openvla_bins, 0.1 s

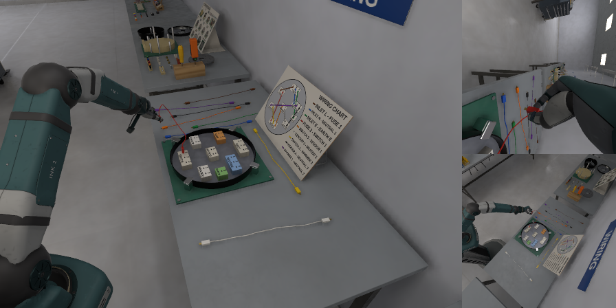R -297 -151 1134, 54 30 79, -60 -52 61, 2, tips 17 34 124, 16 58 125, 6 45 64. Base. Camera 766, 0 -76 -65

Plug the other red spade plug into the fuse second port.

128 128 128 128 128 128 0 128 128 128 128 128 128 128 128 128 128 128 128
